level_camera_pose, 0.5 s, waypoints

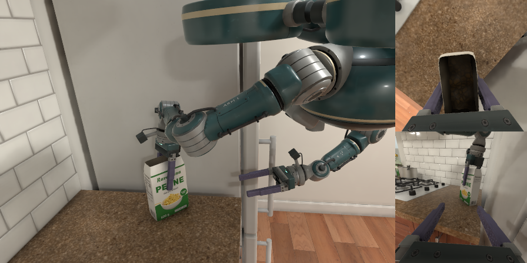R 120 463 692, -99 9 -11, -11 0 99, 80. L -135 442 706, -16 98 -11, -57 0 82, 55. Camera 555, -3 37 93, 100 7 0
R530616423401509489489500599080 L466611426484598489443500582055

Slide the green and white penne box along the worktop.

L486611422482598494469500595051
